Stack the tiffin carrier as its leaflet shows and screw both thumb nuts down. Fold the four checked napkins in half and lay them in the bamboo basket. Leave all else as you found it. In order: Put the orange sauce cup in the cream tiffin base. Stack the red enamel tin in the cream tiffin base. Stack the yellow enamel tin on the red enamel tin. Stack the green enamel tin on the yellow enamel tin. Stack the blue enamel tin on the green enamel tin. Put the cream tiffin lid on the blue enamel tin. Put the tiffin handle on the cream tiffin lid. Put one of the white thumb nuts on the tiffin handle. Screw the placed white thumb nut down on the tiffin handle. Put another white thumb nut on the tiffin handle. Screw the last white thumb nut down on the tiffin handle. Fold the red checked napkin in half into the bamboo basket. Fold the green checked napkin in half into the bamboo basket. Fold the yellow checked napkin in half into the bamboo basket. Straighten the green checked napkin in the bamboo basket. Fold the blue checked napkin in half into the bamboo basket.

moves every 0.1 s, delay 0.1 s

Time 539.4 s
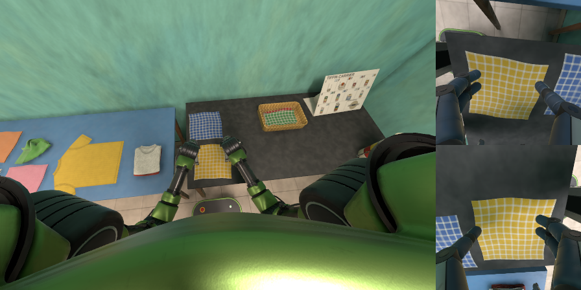C564 R517711340500600500511500401092t500445646i512553647m488554647e561654247 L468711334500600500489500599091t500555645i512446647m488446647e446654234

hold
hold
hold
hold
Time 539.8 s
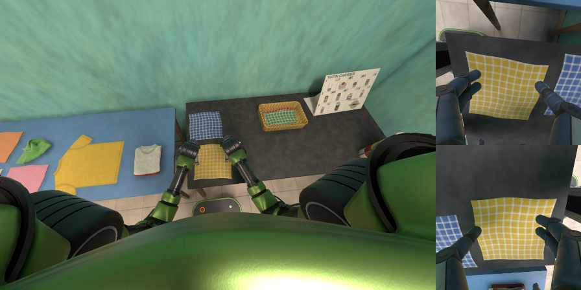C564 R516711340500600500511500401092t500445646i512553647m488554647e559654246 L467711334500600500489500599091t500555645i512446647m488446647e444654234

hold
hold
hold
hold
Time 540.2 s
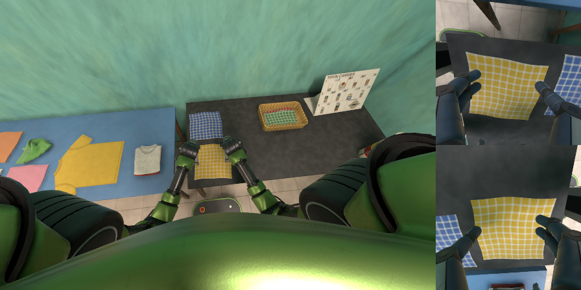C564 R517711340500600500511500401092t500445646i512553647m488554647e560654247 L468711334500600500489500599091t500555645i512446647m488446647e445654234

hold
R501502499 L500502499
R501504498500501500500 L501505499500501500500
R501508497 L501508499
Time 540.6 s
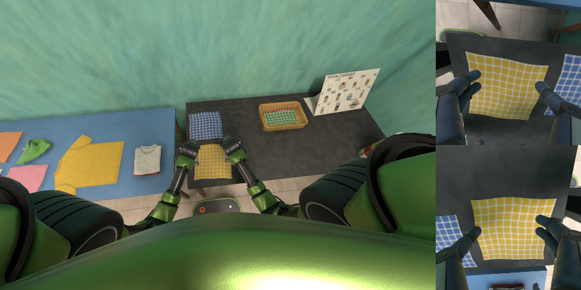C564 R517711340500600500511500401092t500445646i512553647m488554647e560654246 L468711334500600500489500599091t500555645i512446647m488446647e445654234

R502512496500502500500 L502511499500502500500
R503516495500502500500 L503515499500502500500
R503519495500502500500 L503519499500503500500
R504523494499503500500 L504523499499503500500
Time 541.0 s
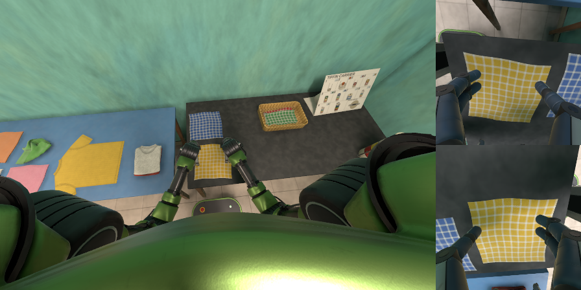C564 R517715339500600500509500400092t500445646i512553647m488554647e561654246 L468716334500600500491500600091t500555645i512446647m488446647e445654234

R504526493499503500500 L504526499499504500500
R504528493499504500500 L504528499499504500500
R504528494 L503528499
R503527495500503500500 L503526499500502499500
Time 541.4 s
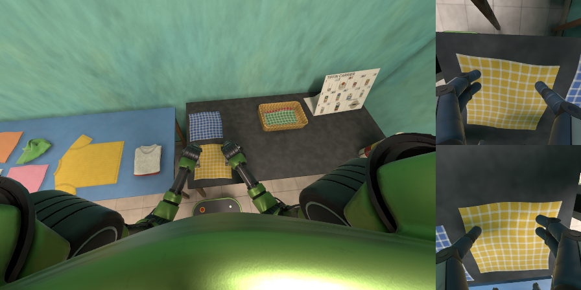C564 R519724337500600498505498400092t500445646i512553647m488554647e561654246 L470724334500600498495502600091t500555645i512446647m488446647e445654236

R502524497 L502524499
R501521498 L501521499
R500517498 L500517499
R500513499 L500513499
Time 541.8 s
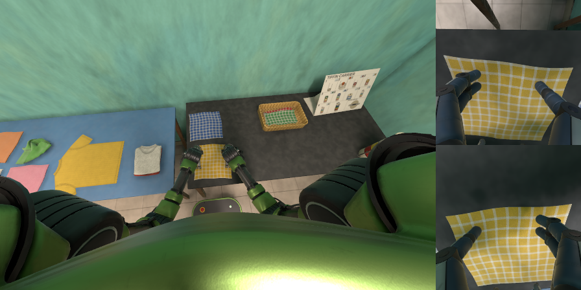C564 R519732336500600498503498400092t500445646i512553647m488554647e560654246 L470732334500600498496502600091t500555645i512446647m488446647e446654238

R500509499 L500509499
R500506499 L500505499
hold
hold
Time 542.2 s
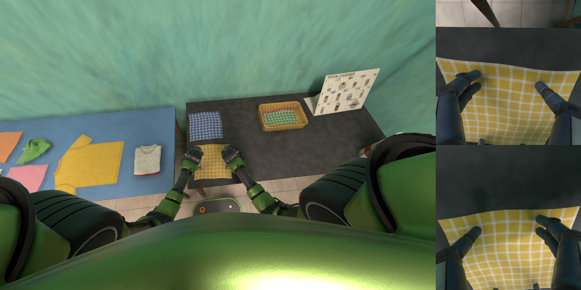C564 R519735336500600498503498400092t500445646i512553647m488554647e560654247 L470735334500600498496502600091t500555645i512446647m488446647e446654238

L500500499
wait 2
R500500499 L500500499
R500502499 L500502499
R500503499 L500504499
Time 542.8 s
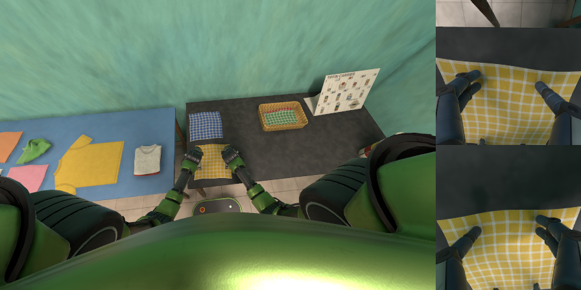C564 R519736336500600498503498400092t500445646i512553647m488554647e560654247 L470736334500600498496502600091t500555645i512446647m488446647e446654238

R500504499 L500505500
R500504500 L500505499
R500505499 L500505499
R500504500 Lt500502501
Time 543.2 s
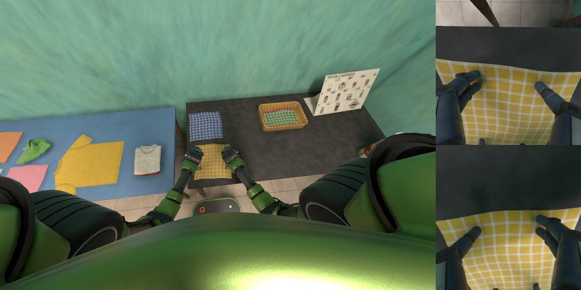C564 R519737337500600499503499400092t500445645i512554646m488554647e560654248 L470737335500600499496501600091t500554645i512446646m488446647e446654239

L500504499
hold
R500503499 Lt500503500
Rm500499500
Ri500501500
hold
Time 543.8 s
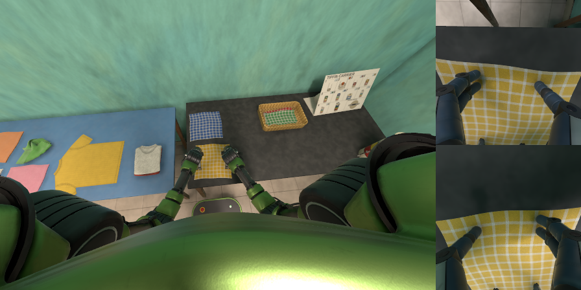C564 R519736337500600499503499400092t500445645i512554646m488554647e560654248 L470736335500600499496501600091t500554646i512446646m488446647e446654239

Lt500504500
Rt500505500i500496500m500496500 Lt500498500i500505500m500504500
Rt500512500i500488500m500488500 L500504499t500489500i500512500m500512500
Rt500513500i500487500 Li500513500
Rt500500501i500487500m500488500 L500503499t500499500i500513500m500512500
R501504499i500487500m500488500 Lt500503500i500513500m500512500
Ri500487500m500488500 L500504497i500513500m500512500
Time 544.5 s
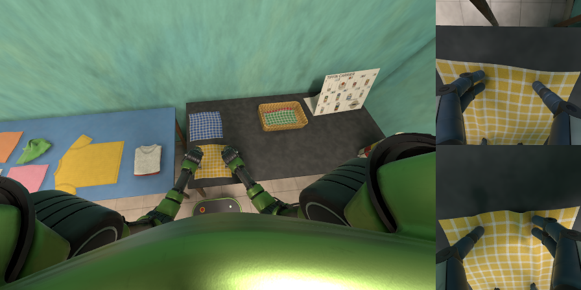C564 R519736336500600499503499400077t500450645i512544646m488544646e560654248 L470736335501600499496501600078t500551645i512456646m488456646e446654239

R501503499t500503500i500499500m500500501 Lt500498500i500501500m500501500
Rt500508500i500498500m500499500 Lt500492500i500502500m500501500
Rt500511500i500497500m500499500 Lt500489500i500503500m500502500
Rm500497500 Lt500490500m500504500
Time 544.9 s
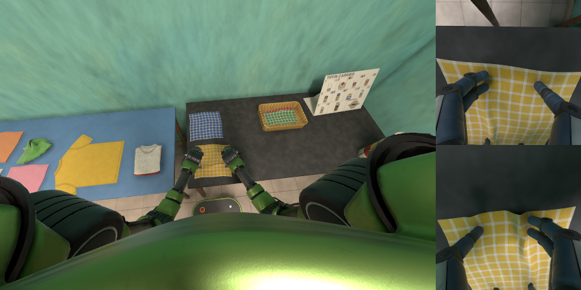C564 R519736337500600499503499400074t500450646i512540646m488541647e560654248 L470736335500600499496501600076t500551645i512458646m488458646e446654240

Rt500509500i500496500m500495500 Lt500491500i500506500m500505500
Ri500495500 Lt500492500m500506500
R501504498t500508500 Lt500492500i500507500m500506500
Rt500508500i500494500m500494500 L499504498t500492500i500507500m500506500
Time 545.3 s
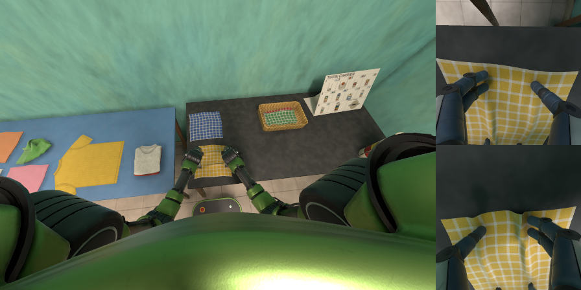C564 R519736337499600499503499400067t500455645i512538646m488539647e560654248 L470736335500600499496501600069t500546645i512459646m488460646e446654239

Li500507500m500506500
Rm500494499 Lt500493500i500508499m500506499
R501503498t500508499i500494499m500494499 Lm500506499
Lt500493500i500507500m500506500
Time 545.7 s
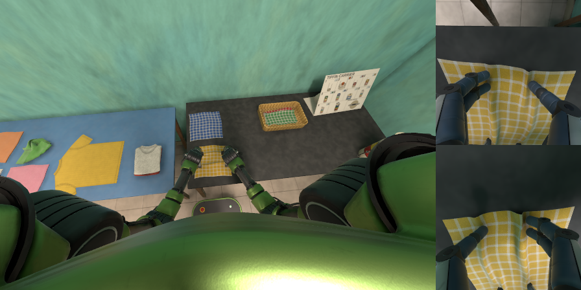C564 R519736337499600499503499400062t500457645i512537646m488535646e560654248 L470736335501600499496501600060t500542645i512464646m488465646e446655239

Rt500508500i500493500m500497500 Lt500493500i500506500m500505500
R501503498t500508500i500494500m500496500 L499505496t500493500
Lt500493500i500506500m500504500
Rt500507500i500494500m500496500 Lt500493500i500506500m500504500
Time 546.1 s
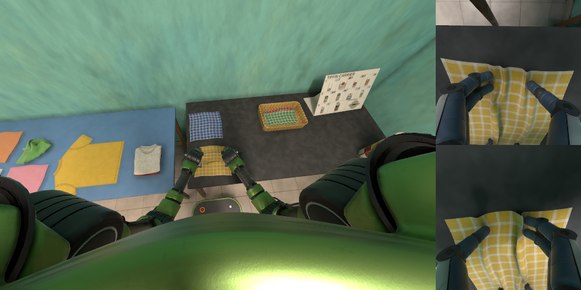C564 R519736337500600499503499400054t500461645i512533646m488531646e560654248 L470736335501600499496501600055t500540645i512467646m488469646e446654239

Rt500507500i500494500 Lt500493500
Rt500507500i500494500m500497500 Lt500493500i500507500
Rt500507499i500494499 Lt500493499m500503499
Rt500507499i500493499m500497500 Lt500493499
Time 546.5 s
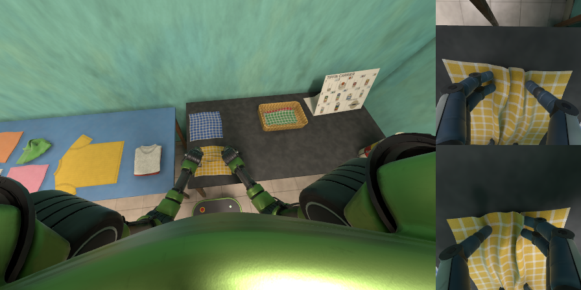C564 R519736337500600499503499400047t500464645i512530646m488527646e560654248 L470736335500600499496501600050t500537645i512467646m488472646e446654239

Lt500493499i500508499
Rt500504500i500497500m500499500 Lm500502500
Ri500499500 Lt500496500
Rt500502501i500501501m500501501 Li500506500m500500501
Rt500494502i500510502m500510502 Lt500505501i500496501m500490502
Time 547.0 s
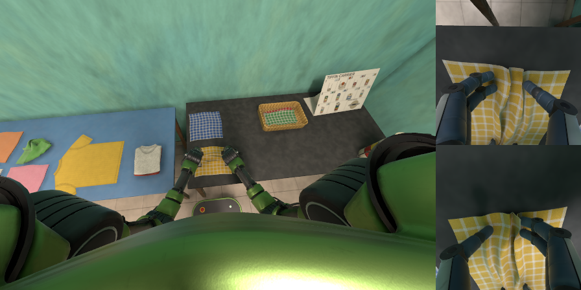C564 R519736337499600499503499400043t500466645i512526646m488526646e560654248 L470736335500600499496501600045t500534644i512468646m488475646e446654239

Rt500482501i500524501m500524501 Lt500518502i500482502m500476502
Rt500475500i500531500m500530500 Lt500525501i500474501m500469501
Rt500475499i500529499m500529499 Lt500526500i500472499m500469499
Rt500480498i500524498m500524498 Lt500521498i500474497m500474497
